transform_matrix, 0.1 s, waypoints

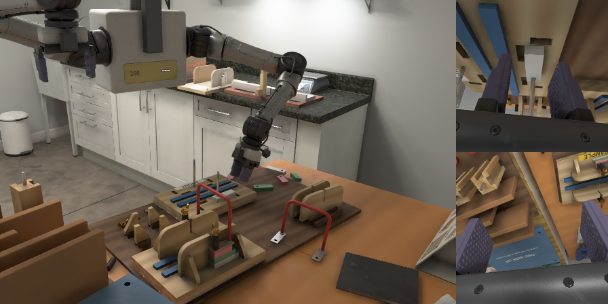R 466 -398 519, 0 0 -100, 0 100 0, 94. L 426 153 111, -3 -35 -94, 100 -9 0, 41. Base. Camera 1436 -668 698, -74 56 -36, 60 80 3
right matrix: -1.000 0.000 0.001 0.466 0.000 1.000 0.000 -0.398 -0.001 0.000 -1.000 0.519; gripper: 0.094
left matrix: 0.083 0.996 -0.030 0.426 0.934 -0.088 -0.345 0.153 -0.347 0.001 -0.938 0.111; gripper: 0.041
base: 0.000 0.000 0.000

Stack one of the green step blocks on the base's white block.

right matrix: -1.000 0.000 0.000 0.466 0.000 1.000 0.000 -0.398 0.000 0.000 -1.000 0.519
left matrix: 0.276 0.956 -0.102 0.419 0.899 -0.294 -0.324 0.225 -0.339 -0.002 -0.941 0.093
